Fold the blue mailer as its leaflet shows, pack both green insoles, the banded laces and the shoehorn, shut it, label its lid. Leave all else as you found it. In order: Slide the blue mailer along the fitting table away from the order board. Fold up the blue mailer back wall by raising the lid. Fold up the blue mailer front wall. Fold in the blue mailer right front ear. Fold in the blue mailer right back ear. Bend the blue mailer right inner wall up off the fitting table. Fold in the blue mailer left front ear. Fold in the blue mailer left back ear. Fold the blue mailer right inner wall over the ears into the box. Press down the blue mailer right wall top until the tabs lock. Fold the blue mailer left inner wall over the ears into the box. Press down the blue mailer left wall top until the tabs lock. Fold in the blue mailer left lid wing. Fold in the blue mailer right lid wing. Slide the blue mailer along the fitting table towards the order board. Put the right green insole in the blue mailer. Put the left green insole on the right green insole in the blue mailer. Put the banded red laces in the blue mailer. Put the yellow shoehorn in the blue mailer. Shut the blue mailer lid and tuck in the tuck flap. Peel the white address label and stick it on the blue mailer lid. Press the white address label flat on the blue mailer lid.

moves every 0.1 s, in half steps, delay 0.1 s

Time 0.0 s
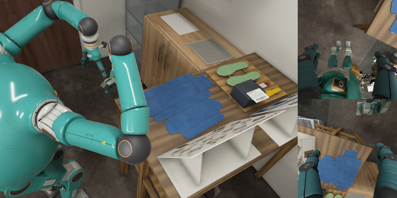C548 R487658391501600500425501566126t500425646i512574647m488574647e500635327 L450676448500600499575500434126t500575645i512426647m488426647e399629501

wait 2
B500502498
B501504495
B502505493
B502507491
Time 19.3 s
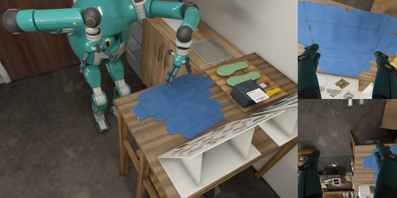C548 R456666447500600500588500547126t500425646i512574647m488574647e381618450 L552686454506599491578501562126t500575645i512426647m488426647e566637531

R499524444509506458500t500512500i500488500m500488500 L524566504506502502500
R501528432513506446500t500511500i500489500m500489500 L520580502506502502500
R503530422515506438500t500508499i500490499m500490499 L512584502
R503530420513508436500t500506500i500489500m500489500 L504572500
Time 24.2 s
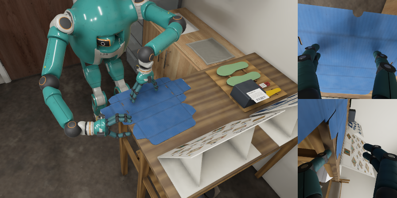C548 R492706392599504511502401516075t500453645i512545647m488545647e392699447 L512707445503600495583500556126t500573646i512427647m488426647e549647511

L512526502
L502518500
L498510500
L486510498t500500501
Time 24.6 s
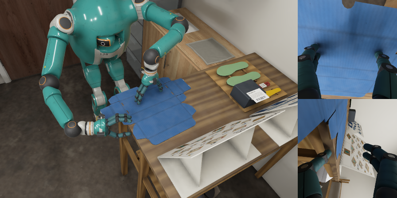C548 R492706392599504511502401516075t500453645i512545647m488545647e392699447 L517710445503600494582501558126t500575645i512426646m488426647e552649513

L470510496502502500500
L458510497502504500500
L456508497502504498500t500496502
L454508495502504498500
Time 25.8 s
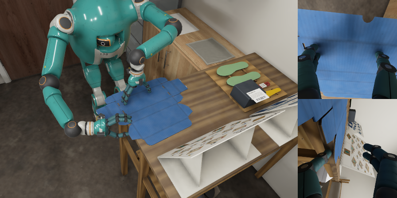C548 R492706392599504511502401516075t500453645i512545647m488545647e392699447 L501710443503600494584500554126t500576645i512425646m488426647e543648507

L498490502
L506476502502500500500
L530476504500496500500t500498501
L550488505500494500500t500503499i500499500
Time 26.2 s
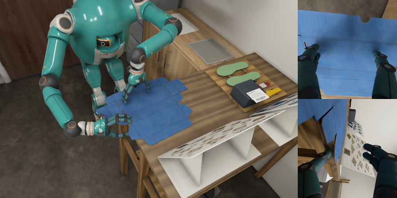C548 R492706392599504511502401516075t500453645i512545647m488545647e392699447 L502707443503600495584500554126t500571647i512427647m488426647e543647507

L554506507500494500500t500504499
L544516505500496500500
L526522504
L508524502
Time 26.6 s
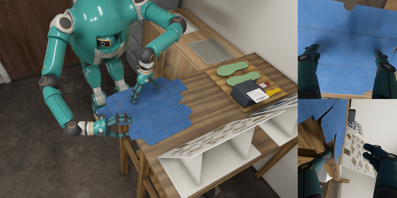C548 R492706392599504511502401516075t500453645i512545647m488545647e392699447 L512709445503600495582500557126t500575646i512426647m488426647e549648511

L500516500
L496510500
L484510498
L470510496502502500500i500501500
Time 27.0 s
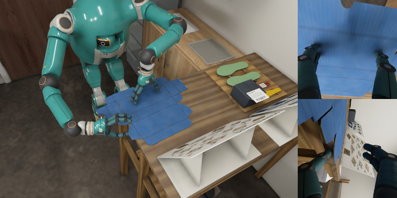C548 R492706392599504511502401516075t500453645i512545647m488545647e392699447 L512710445504600494582500557126t500576645i512426647m488426647e550649511

L460510494502504500500
L456508495500506500500e474500480
L458508497500506498500t500497501e474496482
L462508496t500496501e476496486
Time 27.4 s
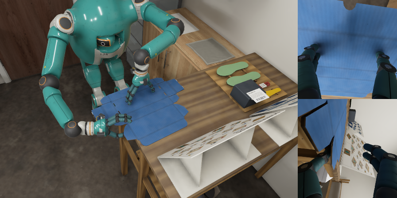C548 R492707392599504511502401516075t500453645i512545647m488545647e392699447 L505710444503600494583501555126t500578644i512425646m488426647e546649508

L474508498502504500500t500495501e484502490
hold
Lt500496502i500502501
hold
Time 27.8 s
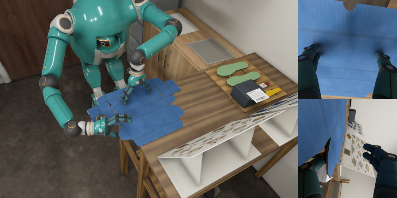C548 R492706392599504511502401516075t500453645i512545647m488545647e392699447 L501710443503600494584501554126t500576644i512425646m488426646e543648507

L496508500500500498500t500495502
R506492498500498498500 L496508502494500496500t500495502
R514482498498494498500 L496510504486500492500i500503501
R512474500496494496500 L496510506478500486500
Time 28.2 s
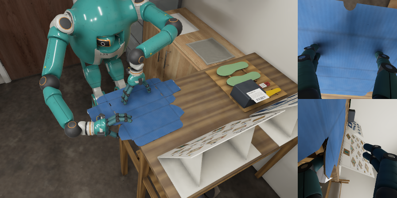C548 R493705392599503512501401517075t500453645i512545647m488545647e393699447 L500710443505599491584501554126t500576645i512425646m488426647e543648507

R508472504496494494500 L496512508472500482500t500495502
R506470506496494492500t500504500 L494512508470500482500
R506466508496494490500t500506501 L494514508468498482500
R504462512496494488500t500508501 L494516508468498482500t500495503
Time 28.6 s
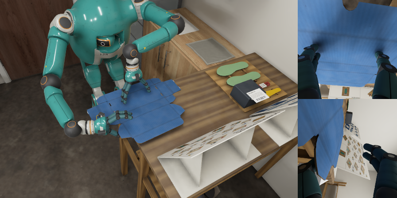C548 R493700392599501516498402520080t500447645i512545647m488545647e395696446 L500710444517594470584502554126t500576645i512425646m488426647e546645509

R502458514496492488500t500508501 L494518510468498482500i500503502
R494454512496490490500t500507500e508496498 L496520510470498482500
R494440514494488492500 L496524510470498482500i500504502
R500424512494486500500t500506500 L496528508470498482500t500495502e482508486
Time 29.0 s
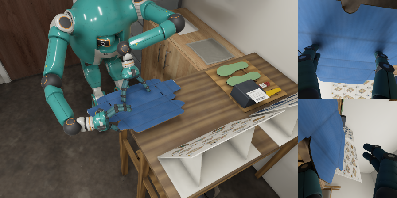C548 R492690395597494522489403523075t500453646i512545647m488545647e396696445 L499709445529580448584504554126t500575646i512425646m488426647e546643510

R502414512494484508500 L496530506472498484500e476514482
R498414520494484512500 L498532506478498488500
R488426534494482516500 L498530504484498492500
R477444552494478516500 Lt500494501
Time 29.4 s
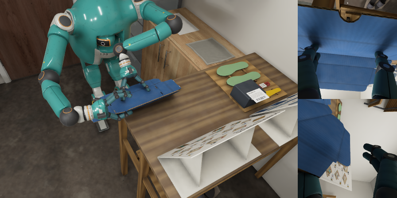C548 R492673399594501533492404526072t500455646i512545647m488545647e397686442 L499709446538563433585505553126t500576646i512425647m488426647e543644507

R469462568496474516500t500502500 L500520502498498500500
R465484576498474518500t500501500e458482499
R467496576500478520500e454484501 L498518502502498504500i500505502
R467512576502480522500t500499500 Lt500494502
